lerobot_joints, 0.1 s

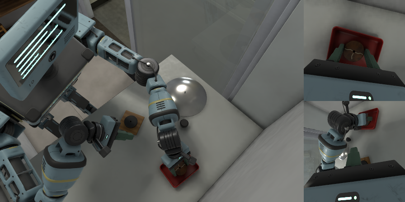R joints 108 27 -50 124 -118 92 91, 505 -32 228, 55 48 -68, 3 -83 -56, 0. L joints 116 5 -83 54 -111 69 30, 714 6 21, 38 -15 -91, -36 -93 0, 62. Torso joints 317. Base. Camera 706 -201 976, -24 40 -89, 87 50 -1
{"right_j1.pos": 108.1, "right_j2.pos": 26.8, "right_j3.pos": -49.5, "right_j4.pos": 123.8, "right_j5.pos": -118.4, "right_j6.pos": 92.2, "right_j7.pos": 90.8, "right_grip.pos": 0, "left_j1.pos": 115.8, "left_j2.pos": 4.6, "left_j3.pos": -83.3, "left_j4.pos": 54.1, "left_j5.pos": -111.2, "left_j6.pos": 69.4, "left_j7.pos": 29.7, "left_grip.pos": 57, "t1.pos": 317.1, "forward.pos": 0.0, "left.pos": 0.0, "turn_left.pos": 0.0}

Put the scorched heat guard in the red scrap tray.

{"right_j1.pos": 108.1, "right_j2.pos": 26.8, "right_j3.pos": -49.5, "right_j4.pos": 123.8, "right_j5.pos": -118.4, "right_j6.pos": 92.2, "right_j7.pos": 90.8, "right_grip.pos": 0, "left_j1.pos": 115.6, "left_j2.pos": 4.6, "left_j3.pos": -83.4, "left_j4.pos": 54.1, "left_j5.pos": -111.2, "left_j6.pos": 69.2, "left_j7.pos": 29.7, "left_grip.pos": 70, "t1.pos": 317.0, "forward.pos": -0.1, "left.pos": 0.3, "turn_left.pos": 0.0}
